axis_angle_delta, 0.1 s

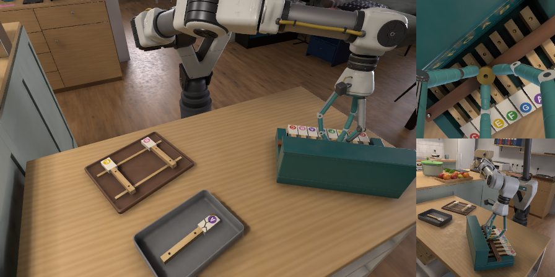R 690 157 73, 16 -10 -98, -97 18 -17, 22, tips 0 -18 199, 16 8 199, -14 8 198. Base. Camera 1036 -367 536, -70 29 -65, 39 92 0

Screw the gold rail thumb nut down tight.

position: 0.0 -0.1 0.0; rotation: 0.15 -0.11 -0.98 41.5; gripper: 0.7; thumb: 0.0 0.9 -0.3; index: -1.3 -0.6 -0.4; middle: 1.1 -0.5 -0.3
base: 0.0 0.0 0.0
